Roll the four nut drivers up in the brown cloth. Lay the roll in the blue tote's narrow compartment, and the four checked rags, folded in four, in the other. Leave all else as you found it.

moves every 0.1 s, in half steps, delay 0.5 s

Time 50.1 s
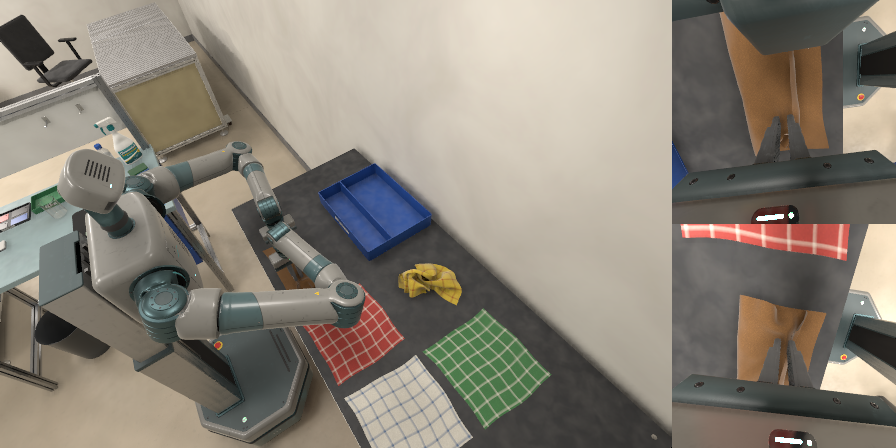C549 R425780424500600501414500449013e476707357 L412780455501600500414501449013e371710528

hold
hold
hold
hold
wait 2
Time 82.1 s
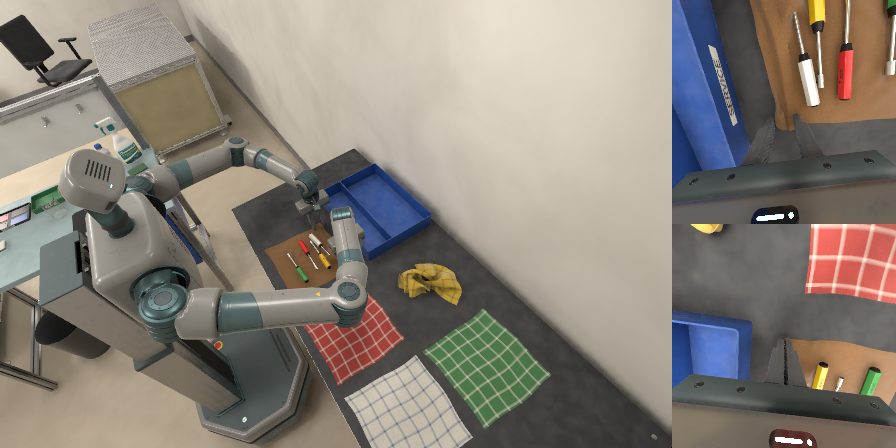C549 R476783439500600500414500449002e478701355 L443784489500600500414500449036e370705531

L467496426499482501500
L475508446500488500500
L485520467
L492528486500498500500
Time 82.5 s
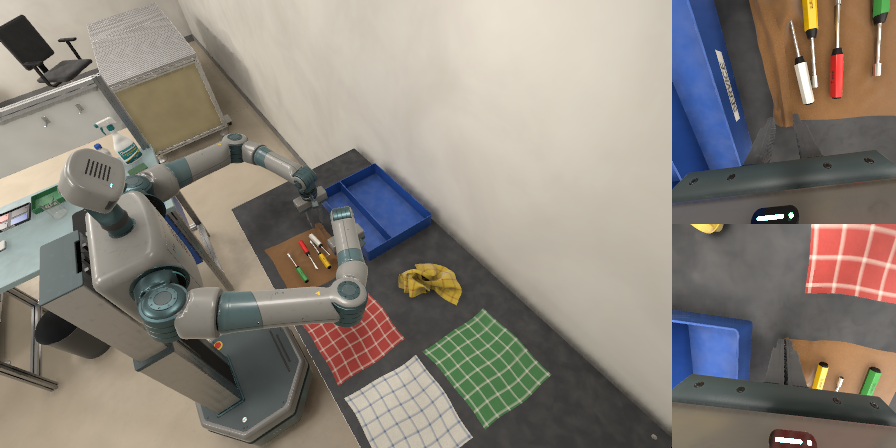C549 R476783439500600500414500449002e478701355 L441778486500600500415500448033e370702532

L496530493
L497524497
L499518499
hold
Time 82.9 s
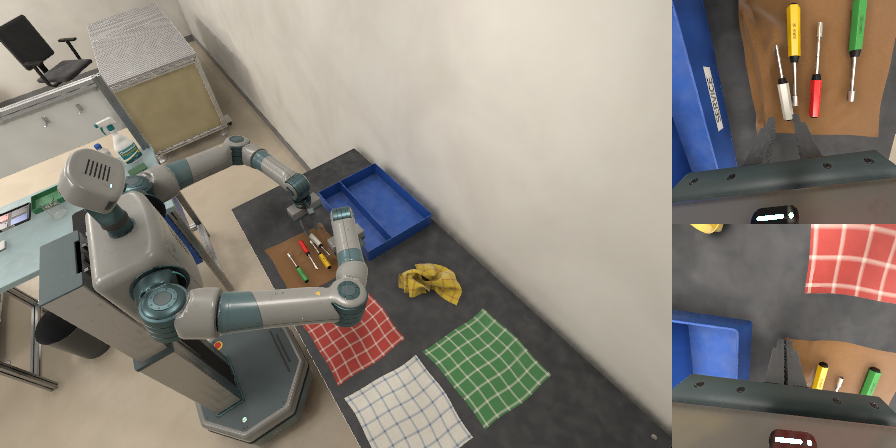C549 R476783439500600500414500449002e478701355 L436778475500600500420501440033e371705530

hold
hold
L499500499500500500467
hold
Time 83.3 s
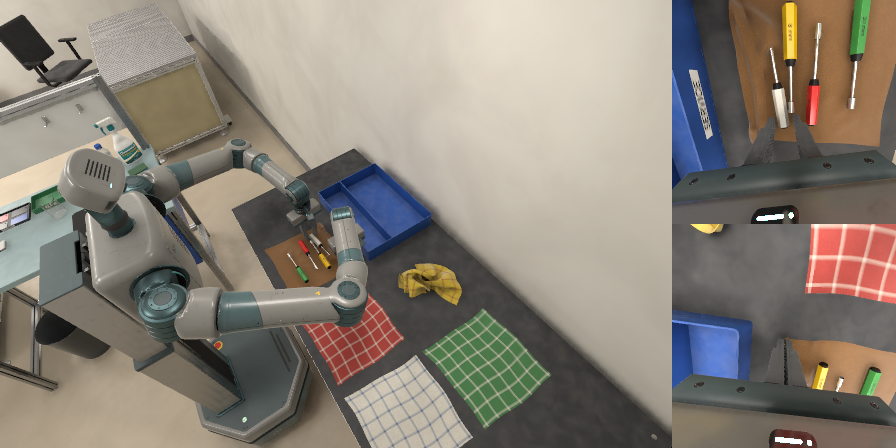C549 R476783439500600500414500449002e478701355 L436783474500600500420500439033e371708529

hold
hold
L497498500
hold
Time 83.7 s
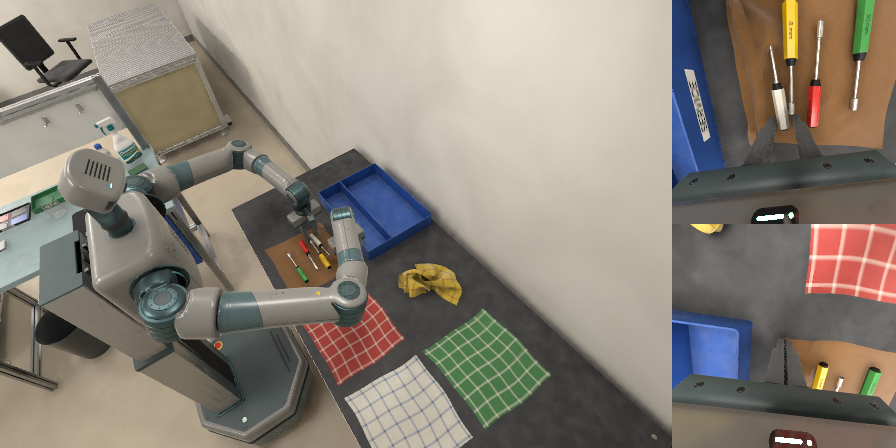C549 R476783439500600500414500449002e478701355 L436784474500600500420500439033e371708529

hold
L499498499
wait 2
L496498501
L494498506
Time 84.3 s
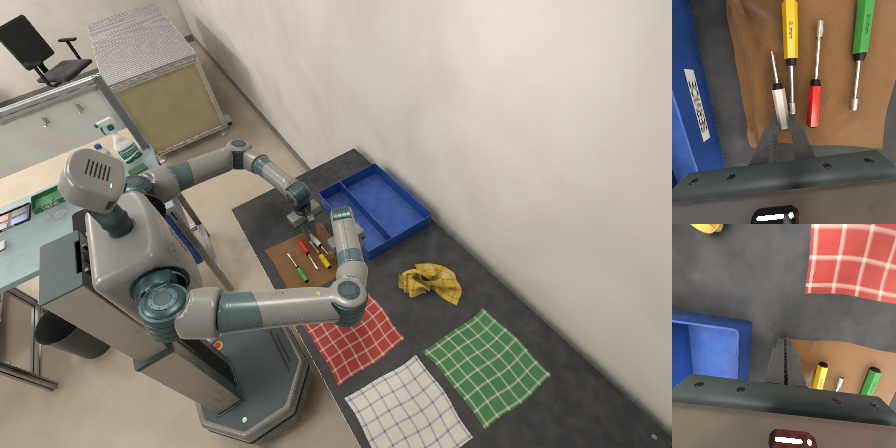C549 R476783439500600500414500449002e478701355 L436784474500600500420500439021e371708529

L490498510
L489498514
L486498517
L486498517
L486498517
L484498515
L484498515
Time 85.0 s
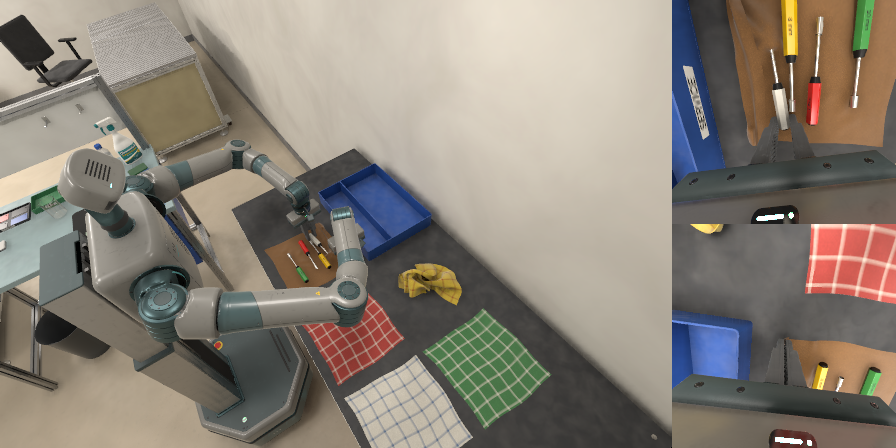C549 R476783439500600500414500449002e478701355 L434784475500600500420500439021e370708530

L484496518
L484494518
L486492517
L489488511
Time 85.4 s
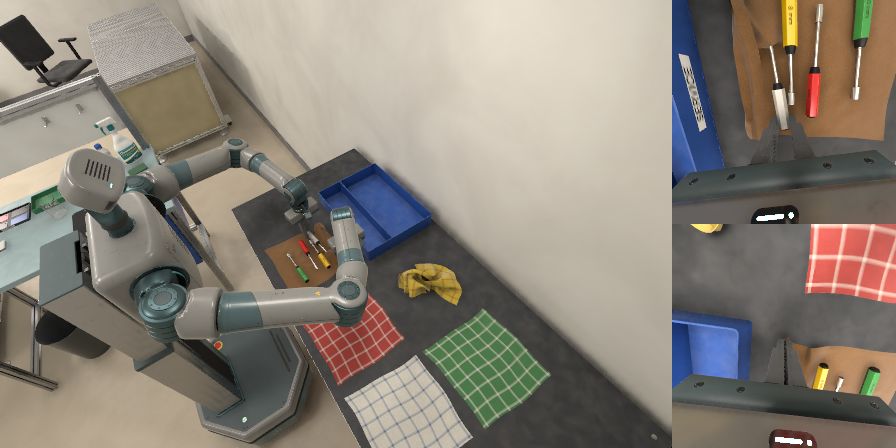C549 R476783439500600500414500449002e478701355 L432784478500600500420500439021e367708532

L491482508
L496480504
L496482501
hold
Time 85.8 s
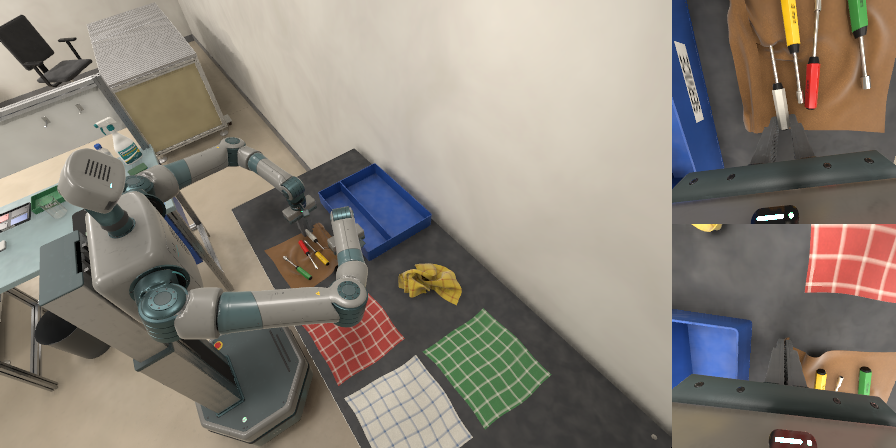C549 R476783439499600500414500449002e478701355 L430783481500600500421500439021e363707534

hold
hold
L499496501
hold
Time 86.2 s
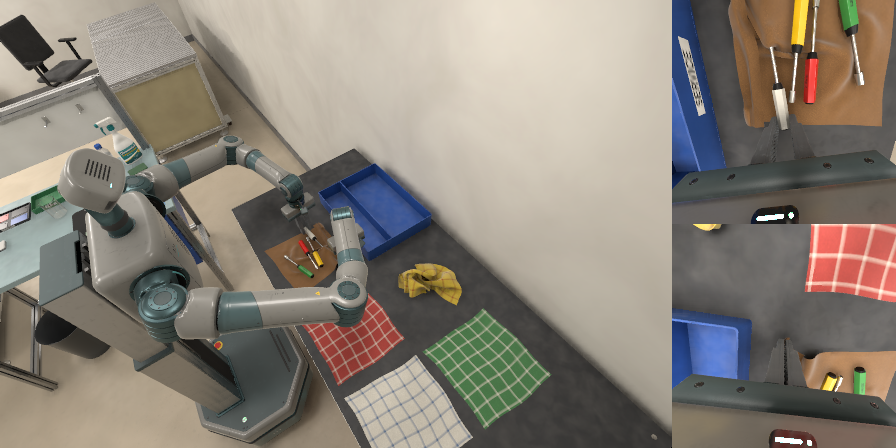C549 R476783439499600500414500449002e478701355 L429781482500600500421500439021e363706535

hold
hold
hold
hold
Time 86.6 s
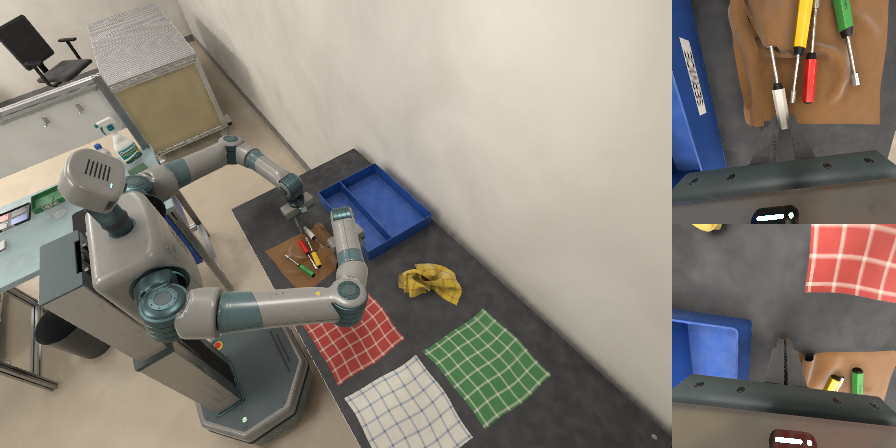C549 R476783439499600500414500449002e478701355 L429780482500600500420500439021e363706535

hold
hold
hold
hold
R503500494
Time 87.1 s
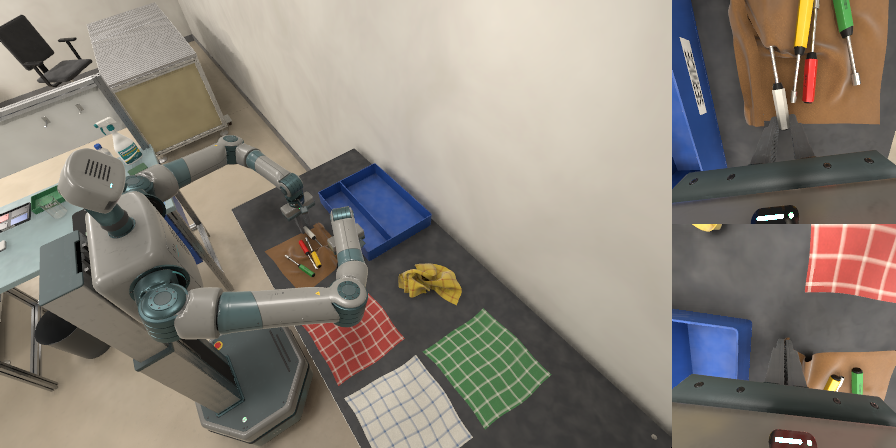C549 R476783439499600500414500449002e478701355 L429780482500600500420500439021e363706535

R506500492
R509500489
R509500489
R509500489
R507500490
R509500489
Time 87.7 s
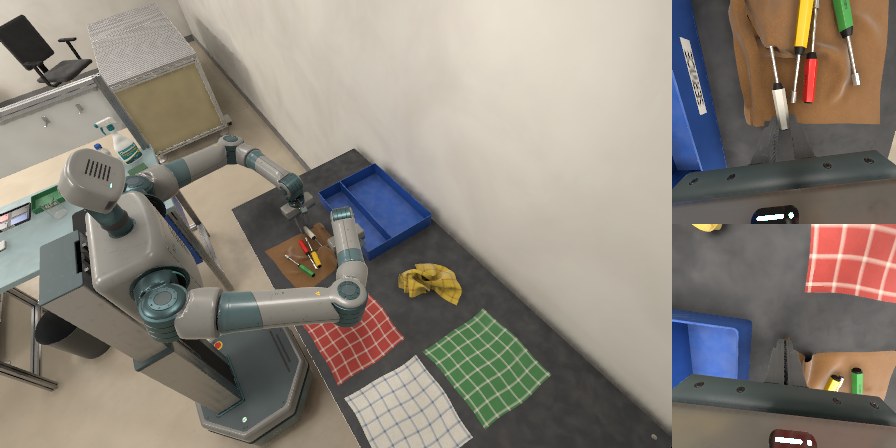C549 R476783439499600500414500449002e478701355 L429780482500600500421500439021e363706535

R509500489
R511500489
R511500489
R510500487
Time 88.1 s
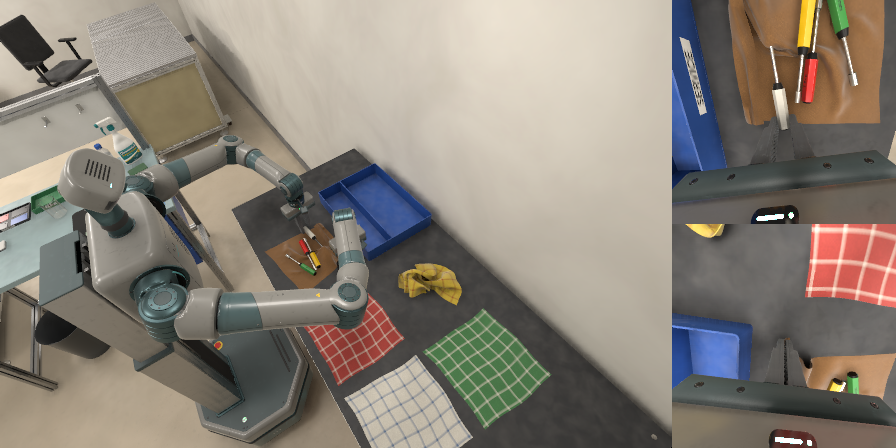C549 R477783438499600500414500449002e478701353 L429780482500600500420500439021e363706535

R510500487
R510500487
R509500489
R509500489
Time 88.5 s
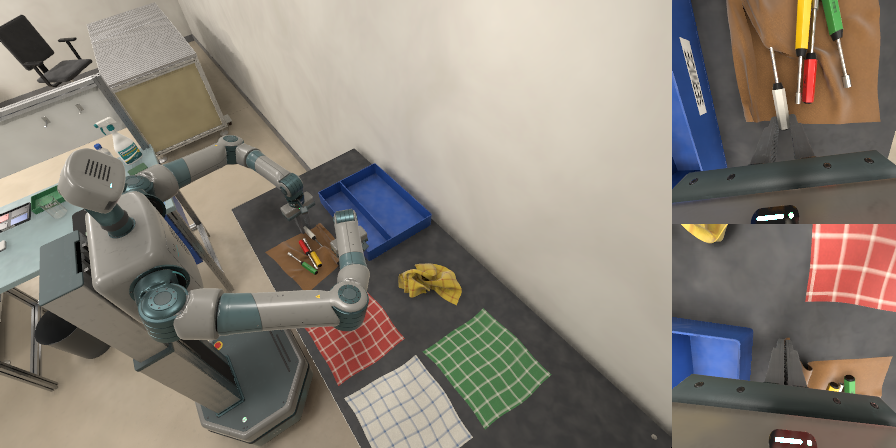C549 R479783436499600500414500449002e479701352 L429780482500600500420500439021e363706535

R509500489
hold
hold
hold
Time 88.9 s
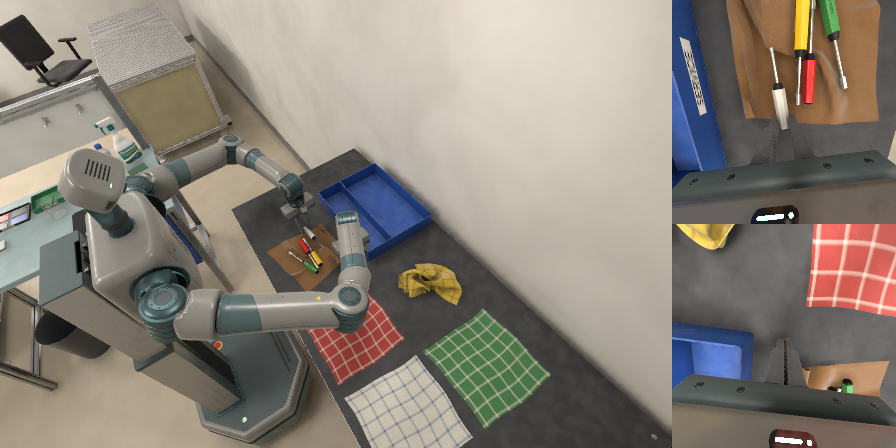C549 R480784435499600500414500449002e479701351 L429780482500600500420500439021e363706535

hold
hold
hold
hold
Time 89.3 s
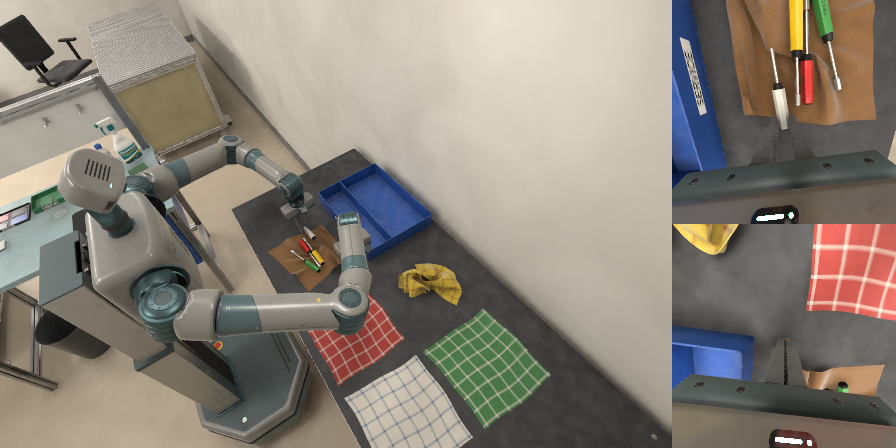C549 R481784434499600501414500449002e479701350 L429780482500600500420500439021e363706535

hold
hold
hold
hold
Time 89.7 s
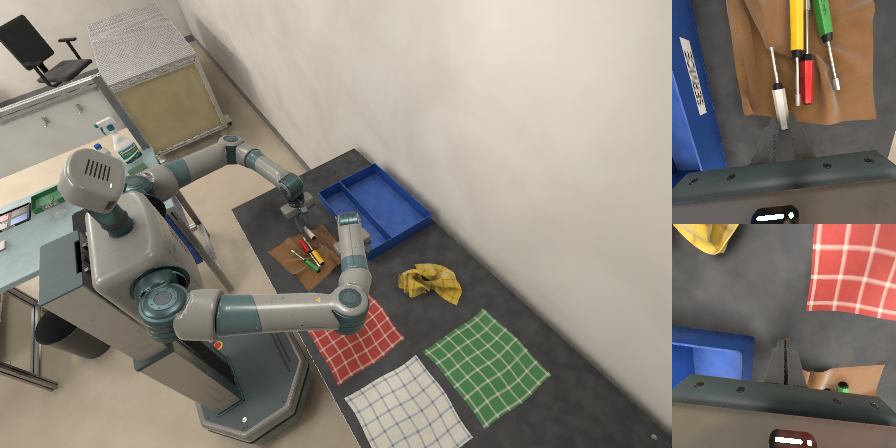C549 R481784434499600501414500449002e479701350 L429780482500600500420500439021e363706535

hold
hold
hold
hold
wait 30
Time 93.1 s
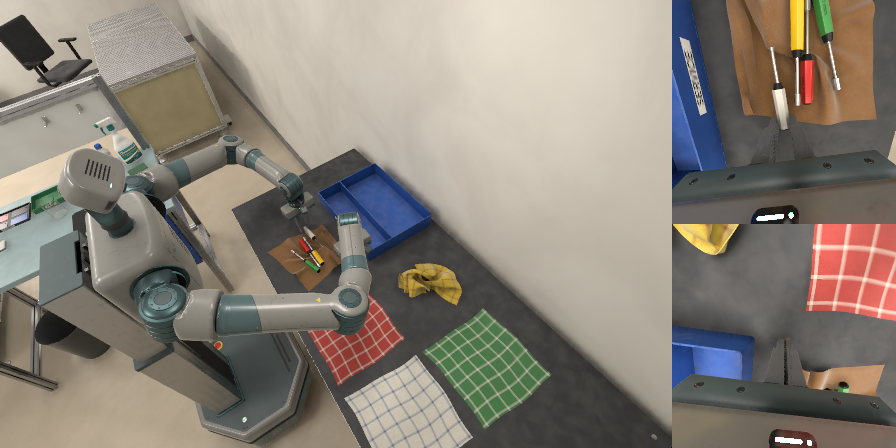C549 R481784434499600501414500449002e479701350 L429780482500600500420500439021e363706535

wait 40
R500500500
R497500503
R493500510
R487500515
R483500520
R483500520
R486500517
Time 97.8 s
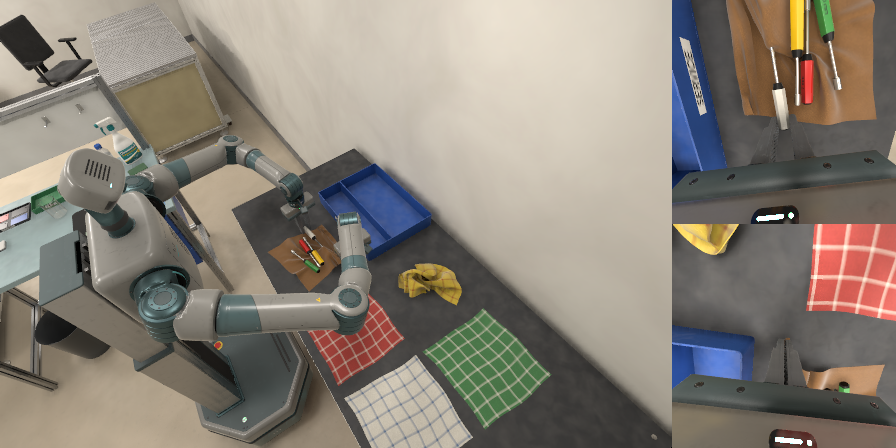C549 R481784434499600500414500449002e479701350 L429780482500600500420500439021e363706535

R489500514
R491504508
R493506504500500500510
R492506500
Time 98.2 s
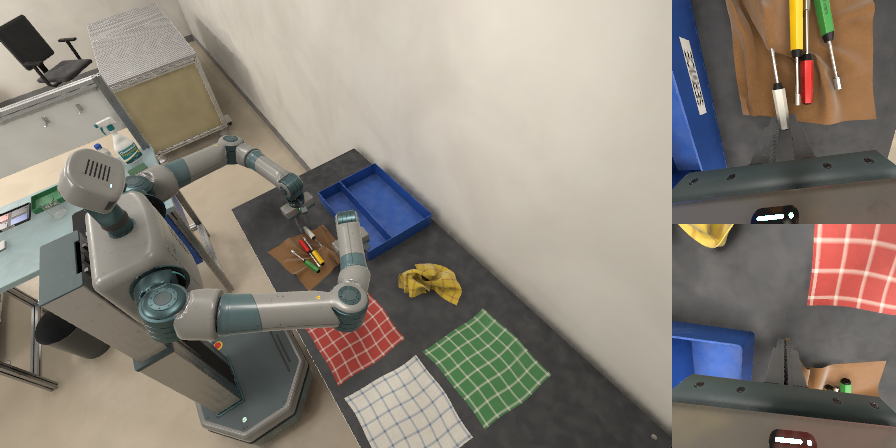C549 R479784437500600500414500449002e478701353 L429780482500600500420500439021e363705535

R489502497500500500510
R489502494
R487502493500500500509
R486502491
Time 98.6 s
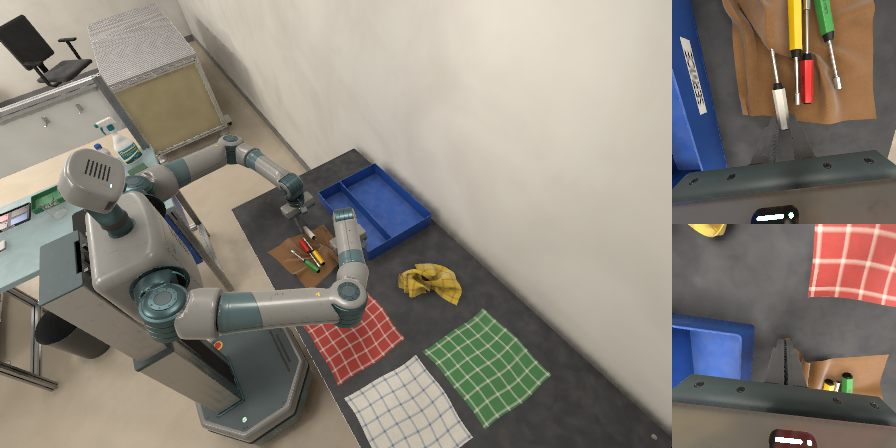C549 R478784439500600500414500449002e478702355 L429780482500600500420500439021e363705535

R486502491500500500509
R486502491
R487502490
hold
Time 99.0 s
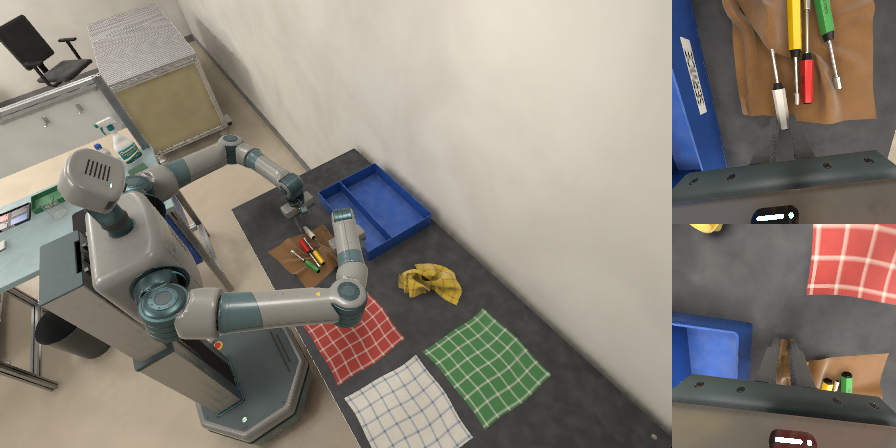C549 R476784439500600500414500449027e478702355 L429780482500600500420500439021e363705535

R492500494
R494494497
R496486499
R496472499
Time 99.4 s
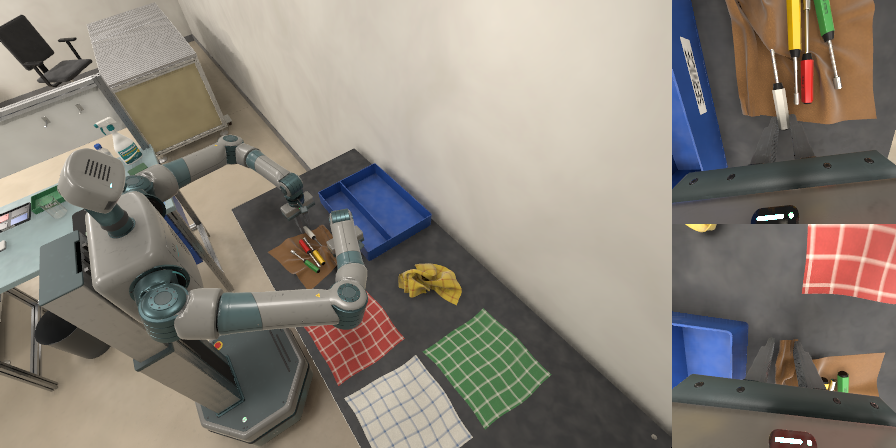C549 R475784438500600500414500449036e478702354 L429780482500600500420500439021e363705535

R494460500500500500495e507474501
R487454504
R477458511500498500500
R462470524500494500500
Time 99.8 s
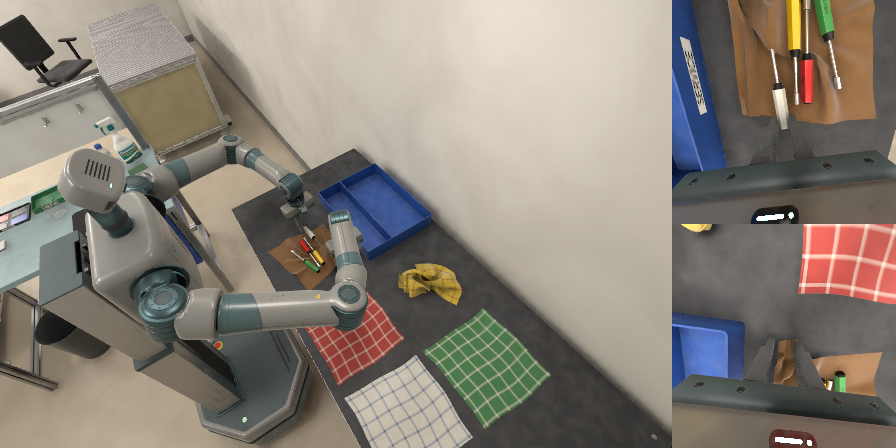C549 R474784437500600500414500449036e478702353 L429780482500600500420500439021e363705535

R446482536500492500500
R436492546500490500500
R433494549500490500497
R433496549500488500500
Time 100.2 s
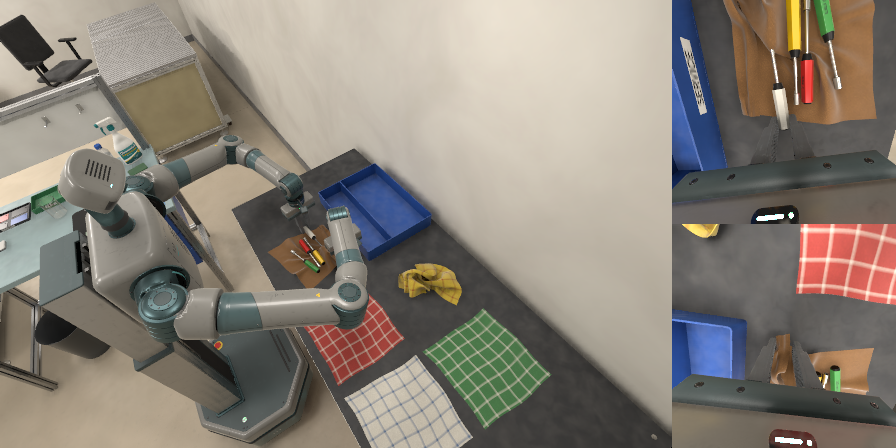C549 R473778437500600500414500449031e479698354 L429780482500600500420500440021e363706535

R436496549500490500500
R444498540500490500500
R457498531
R474500517501496501500
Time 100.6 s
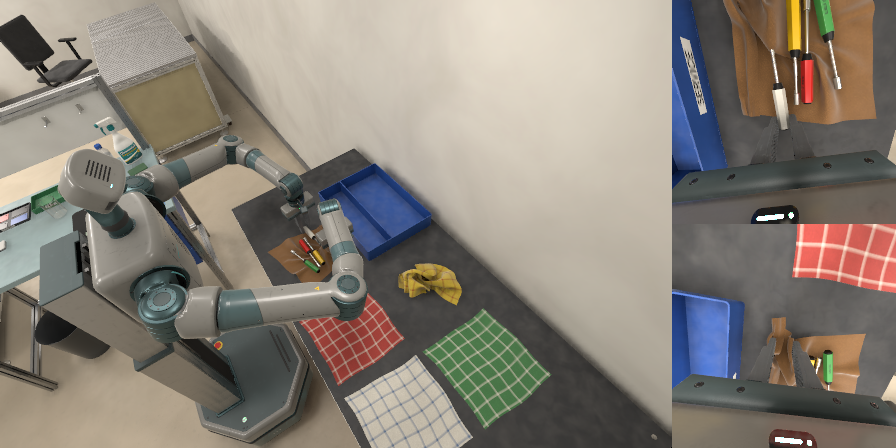C549 R462775445500600500417500445028e478698362 L429780482500600500420500439021e363706535

hold
hold
hold
hold
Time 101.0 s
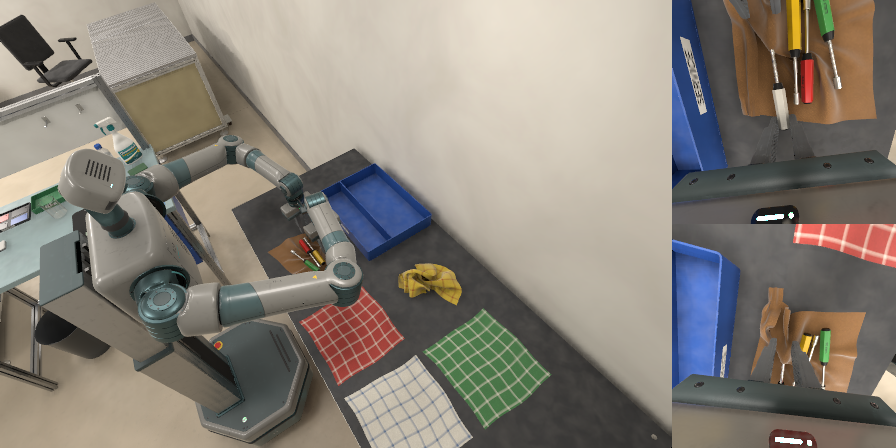C549 R453775451500600499420500440028e475699371 L429780482500600500420500439021e363706535

R499502499
R499506499
R497510500
R497510500
